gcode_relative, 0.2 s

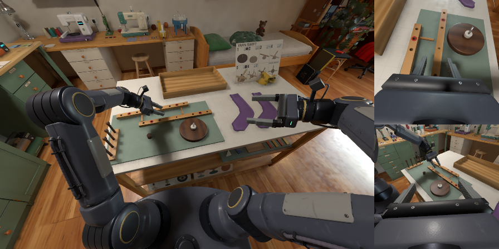R 352 -272 315, 49 80 -35, 86 -50 5, 110. L 583 102 106, 17 -72 -67, -97 -23 0, 50. Base. Camera 47 -7 633, 62 -5 -78, -8 -100 0

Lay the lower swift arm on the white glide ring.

T2 G91 G1 X24.0 Y38.9 Z0.0 A-0.1 B0.0 C-0.3 S49.7
